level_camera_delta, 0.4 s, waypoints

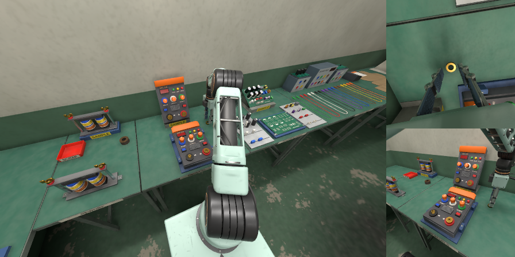R 111 634 711, -1 100 -1, 47 -1 -89, 46. Base. Camera 680, 0 72 69, 100 0 0

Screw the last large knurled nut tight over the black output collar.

R499520499500499500500
